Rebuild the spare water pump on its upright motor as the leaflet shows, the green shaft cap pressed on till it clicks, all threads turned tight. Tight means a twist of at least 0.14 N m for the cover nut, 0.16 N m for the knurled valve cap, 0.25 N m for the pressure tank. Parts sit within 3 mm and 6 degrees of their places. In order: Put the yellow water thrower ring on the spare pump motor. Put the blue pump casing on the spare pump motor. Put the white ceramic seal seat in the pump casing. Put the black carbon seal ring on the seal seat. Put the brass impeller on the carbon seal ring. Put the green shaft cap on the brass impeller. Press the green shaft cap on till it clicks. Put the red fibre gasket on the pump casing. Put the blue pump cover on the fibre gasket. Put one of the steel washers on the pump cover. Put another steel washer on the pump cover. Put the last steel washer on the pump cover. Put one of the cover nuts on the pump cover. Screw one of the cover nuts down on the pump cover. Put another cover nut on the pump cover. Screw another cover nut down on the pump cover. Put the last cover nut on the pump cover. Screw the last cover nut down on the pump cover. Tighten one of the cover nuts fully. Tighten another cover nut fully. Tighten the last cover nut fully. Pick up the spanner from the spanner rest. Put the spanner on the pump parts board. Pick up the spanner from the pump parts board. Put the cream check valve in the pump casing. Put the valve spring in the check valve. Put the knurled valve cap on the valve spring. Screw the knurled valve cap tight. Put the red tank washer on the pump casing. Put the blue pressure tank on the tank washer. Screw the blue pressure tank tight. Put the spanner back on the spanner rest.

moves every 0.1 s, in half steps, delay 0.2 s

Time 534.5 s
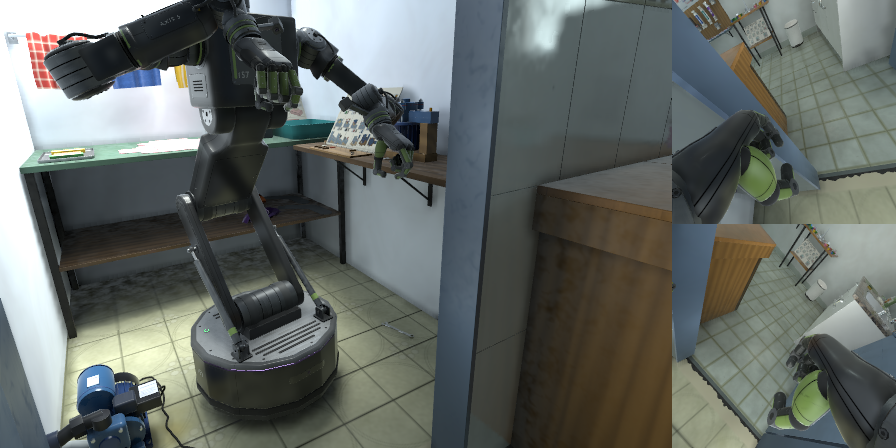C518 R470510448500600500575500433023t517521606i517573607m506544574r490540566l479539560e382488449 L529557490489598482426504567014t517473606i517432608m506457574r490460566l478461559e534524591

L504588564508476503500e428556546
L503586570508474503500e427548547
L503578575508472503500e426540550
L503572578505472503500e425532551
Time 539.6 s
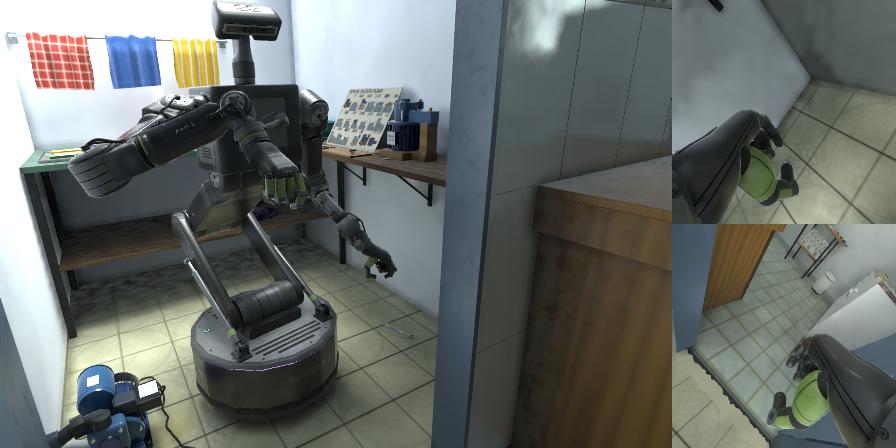C518 R470560449500600500575500433023t517521606i517573607m506544574r490540566l479539560e381538450 L532661570500600500400500491014t517473606i517432608m506457574r490460566l478461559e474588633

R501542501e500542500 L500542500e501542499
R500540500e500542500 L500540500e501542499
R501540499e500542500 L500540500e501542499
R501540499e500542500 L500540500e500542500
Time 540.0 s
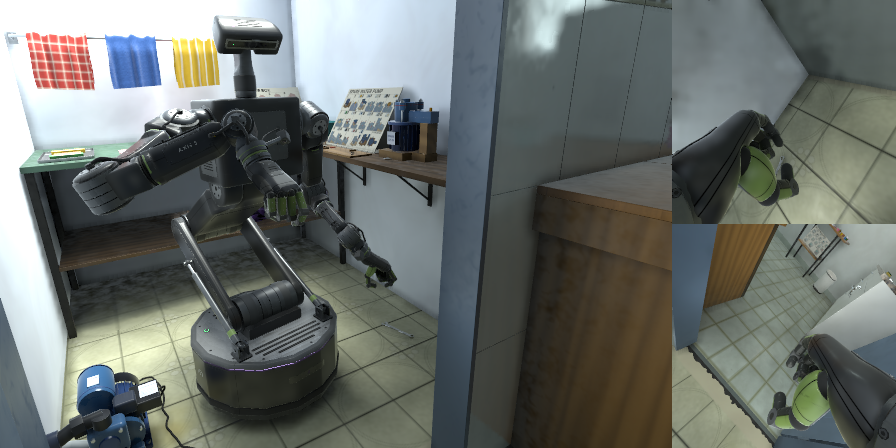C518 R470570449500600500575500433023t517521606i517573607m506544574r490540566l479539560e381546449 L532671570500600500400500491014t517473606i517432608m506457574r490460566l478461559e474597633

R500542500e500542500 L500540500e500542497
R500542500e500542500 L500542500e500542497
R500540500e500540500 L500540500e501542499
R501540499e500542500 L501542499e501542499
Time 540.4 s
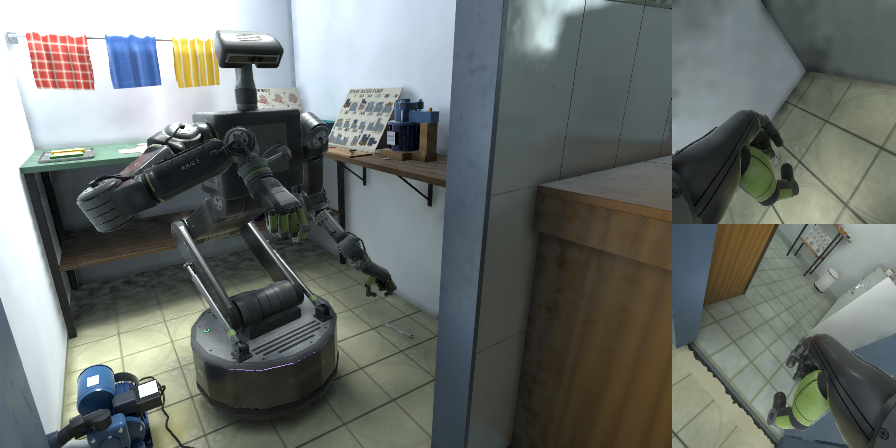C518 R470578449500600500575500433023t517521606i517573607m506544574r490540566l479539560e381556450 L532678570500600500400500491014t517473606i517432608m506457574r490460566l478461559e474606633

R501540499e500542500 L500542500e501542499
R503540500e501540499 L500538500e500542500
R501542501e500542500 L500540500e500542500
R500542500e500542500 L500542500e501542499
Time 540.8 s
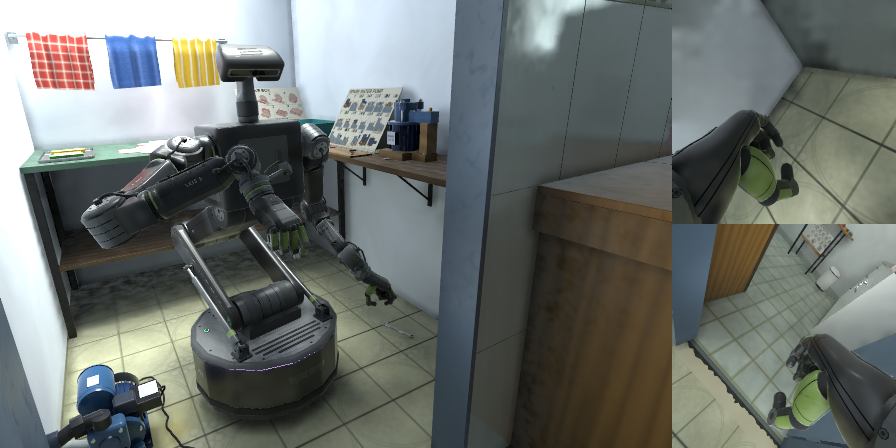C518 R470587449500600500575500433023t517521606i517573607m506544574r490540566l479539560e381564449 L532688570500600500400500491014t517473606i517432608m506457574r490460566l478461559e474615633

R500540500e500542500 L501540499e500542497
R501538499e500540500 L503538500e500542500
R501540499e501540499 L500540500e500542500
R501536499e501540499 L499538501e501542501
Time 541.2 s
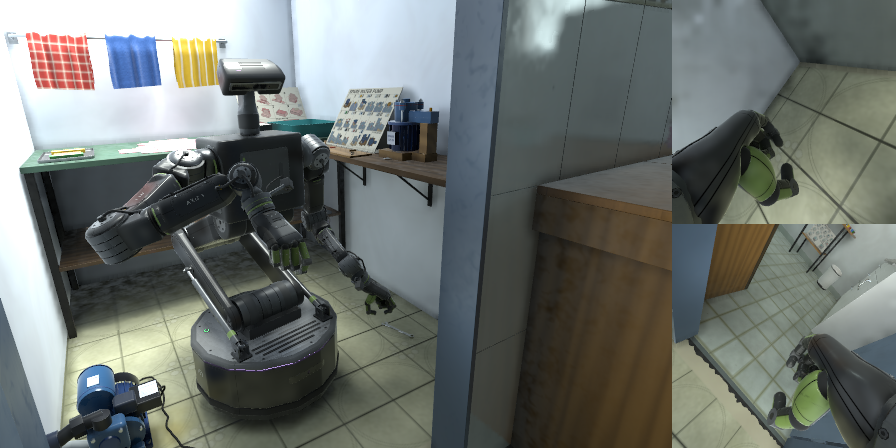C518 R470595449500600500574500433023t517521606i517573607m506544574r490540566l479539560e381573449 L533696570500600500400500491014t517473606i517432608m506457574r490460566l478461559e474624633

R500532500e501538499 L500532500e500540503
R500526500e501532499 L500524500e501534501
R500518500e501522499 L500518500e500522500
R503510500 L500512500e501512499
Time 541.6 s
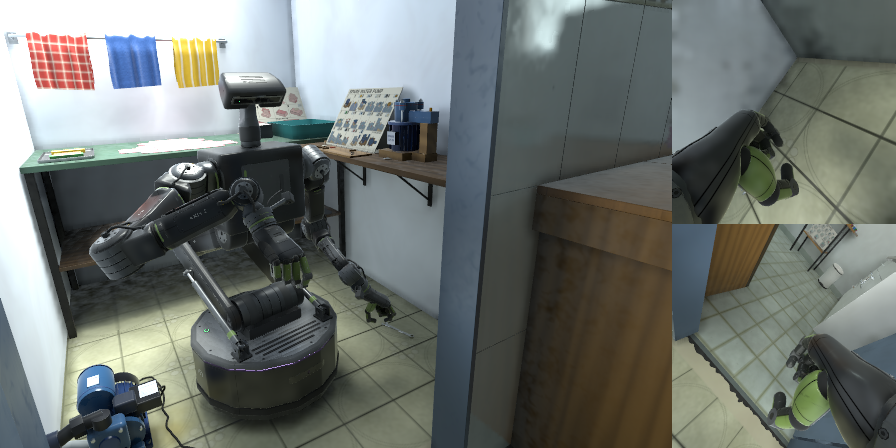C518 R470603449500600500574500433023t517521606i517573607m506544574r490540566l479539560e381581449 L533704570500600500400500491014t517473606i517432608m506457574r490460566l478461559e474632633

hold
hold
L501500499
hold
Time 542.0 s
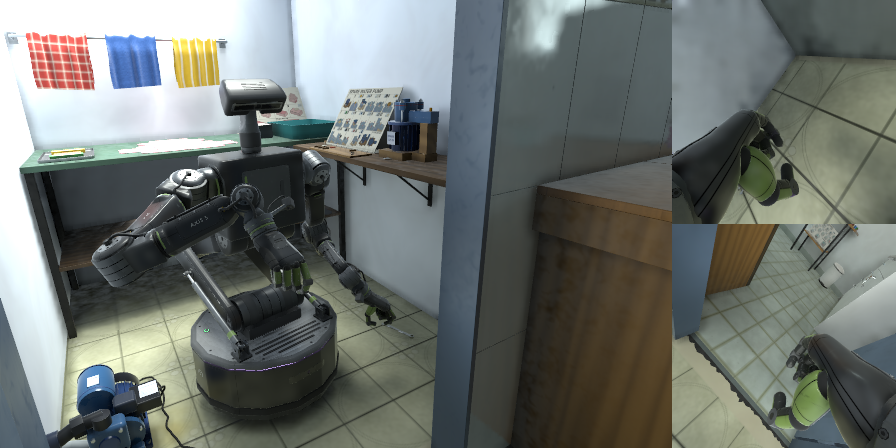C518 R470605449500600500575500433023t517521606i517573607m506544574r490540566l479539560e382583449 L533706570500600500400500491014t517473606i517432608m506457574r490460566l478461559e474633633

hold
B500501500
B504508499
B510520498
B517534497
B522545497
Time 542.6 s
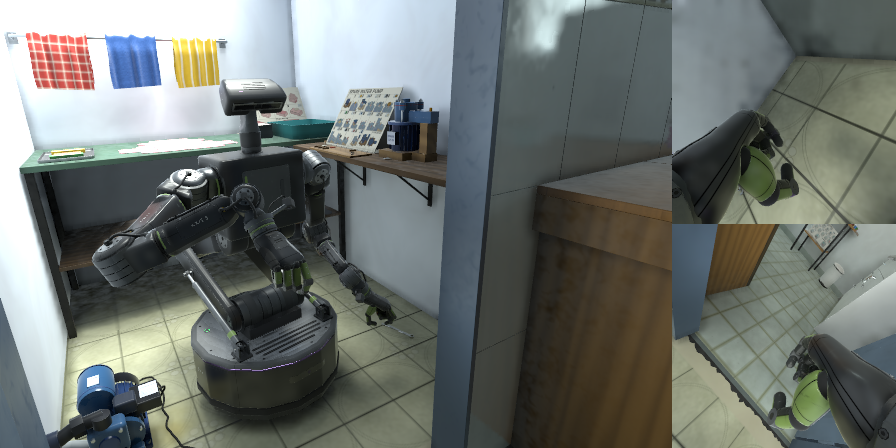C518 R471605449500600500574500433023t517521606i517573607m506544574r490540566l479539560e385583450 L535705571501600500400501491014t517473606i517432608m506457574r490460566l478461559e478634634

B525550496
B524549496
B521543496
B516532497
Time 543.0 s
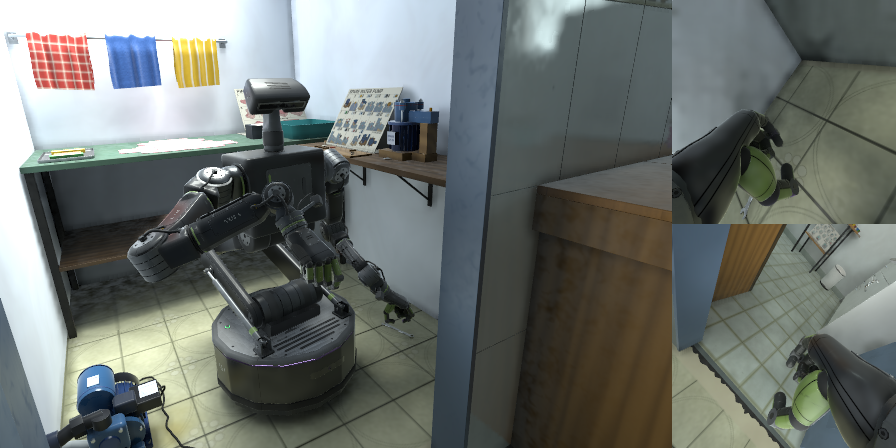C518 R492605454500600500574500432023t517521606i517573607m506544574r490540566l479539560e406583456 L556706575500600500400500492014t517473606i517432608m506457574r490460566l478461559e501634639

B510519499
hold
hold
hold
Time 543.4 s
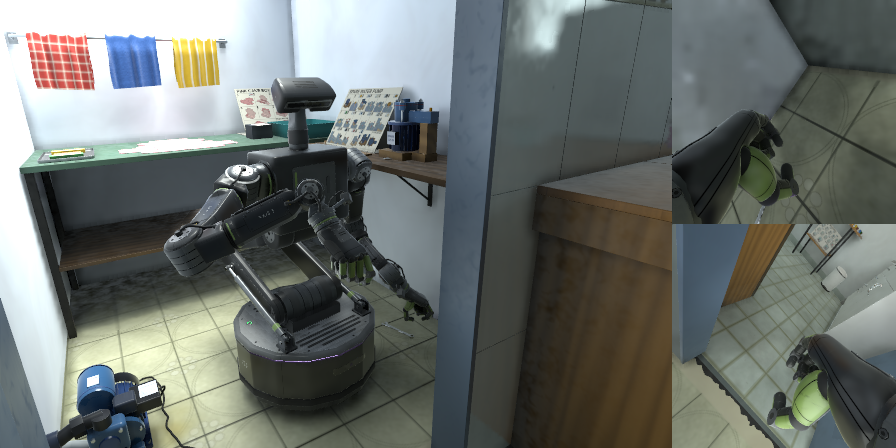C518 R504605457500600500573500432023t517521606i517573607m506544574r490540566l479539560e416583459 L569706577500600500400500493014t517473606i517432608m506457574r490460566l478461559e512633641

hold
hold
hold
hold
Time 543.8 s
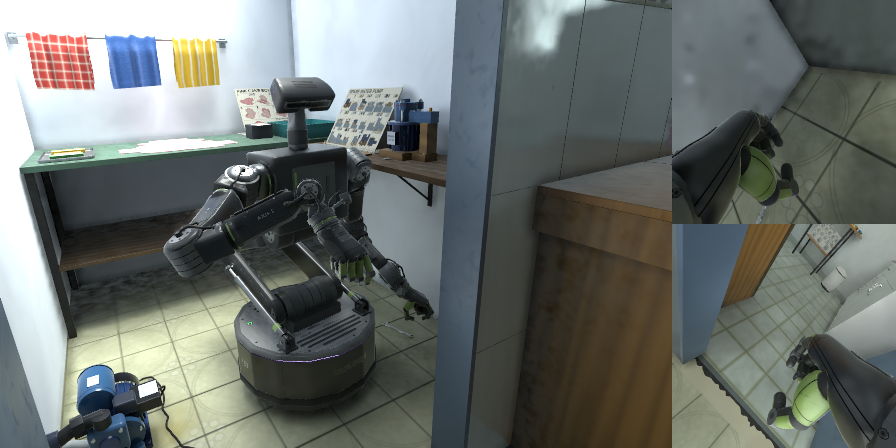C518 R503605457500600500573500432023t517521606i517573607m506544574r490540566l479539560e415583459 L568706577500600500400500493014t517473606i517432608m506457574r490460566l478461559e511634641

L500506521500494500500
L500512545499486501500
L501516564500480503500
L502520574500478503500
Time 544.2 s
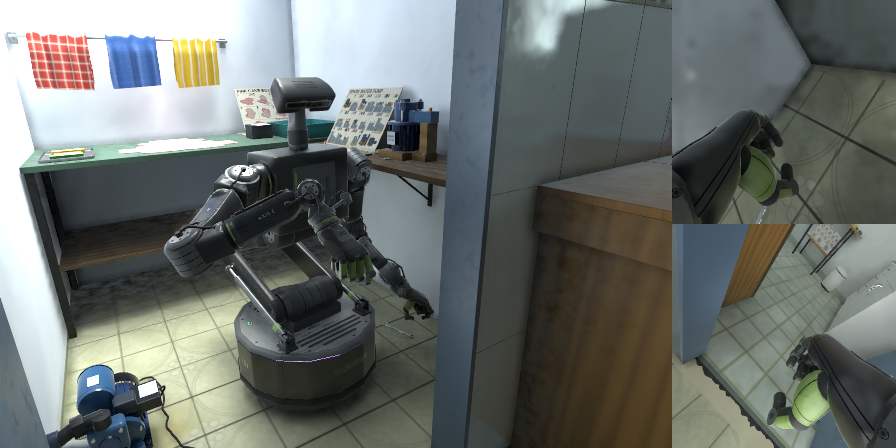C518 R504605457500600500573500432023t517521606i517573607m506544574r490540566l479539560e415583459 L568707582500600499401500488014t517473606i517432608m506457574r490460566l478461559e510632643

L501522579499476501500
L501522579499474501500
L500526578500474503500e489486521
L497530578500476503500
